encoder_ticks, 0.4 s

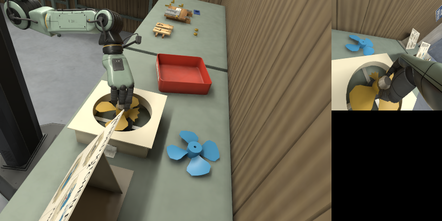R joints 17 -2 108 -27 -80 47, 494 -207 125, 0 0 -100, 42 -91 0, 28, tips 19 24 149, 19 89 150, 8 52 89, -13 49 79. Torso joints 811. Camera 596 -814 657, 6 74 -67, 99 5 15
2238,2021,3279,1738,1134,2586,28,19,24,149,19,89,150,8,52,89,-13,49,79,811

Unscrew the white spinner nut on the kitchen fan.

2177,2124,3160,1620,903,2965,28,20,23,149,19,89,150,8,52,90,-13,49,80,811
